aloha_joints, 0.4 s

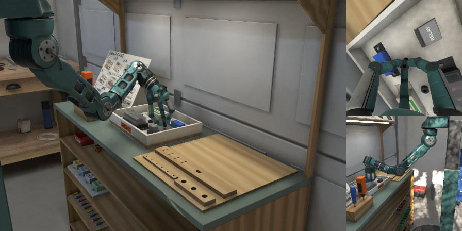R joints -27 40 78 -57 -104 -114, 582 109 894, 12 -22 -97, -46 85 -25, 16, tips 0 -15 152, 15 8 152, -14 8 151. Torso joints 615. Base. Camera -148 -1057 1389, 52 79 -32, 83 -56 -1
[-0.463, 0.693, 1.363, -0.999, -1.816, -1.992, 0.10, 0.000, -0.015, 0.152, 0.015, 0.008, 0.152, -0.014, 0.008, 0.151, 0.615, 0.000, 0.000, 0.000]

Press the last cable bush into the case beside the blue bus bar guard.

[-0.458, 0.687, 1.344, -0.990, -1.806, -1.982, 0.00, 0.000, -0.006, 0.147, 0.001, -0.001, 0.144, -0.002, 0.002, 0.145, 0.615, 0.000, 0.000, 0.000]
